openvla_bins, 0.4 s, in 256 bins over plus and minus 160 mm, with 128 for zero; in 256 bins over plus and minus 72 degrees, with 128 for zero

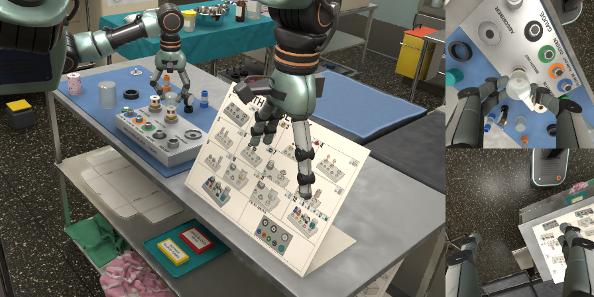R 89 18 712, -6 86 51, -34 -50 80, 126, tips 0 -75 146, 12 74 147, -12 74 147. L -157 -158 1430, -5 86 51, -100 -3 -5, 30, tips 0 23 145, 12 -25 146, -12 -23 146. Base. Camera 736, 6 -86 -51

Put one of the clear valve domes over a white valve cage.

128 128 128 128 128 128 255 128 128 128 128 128 128 128 128 128 127 131 131 129 129 127 31 128 128 128 128 128 128 128 128 128 128 128 128
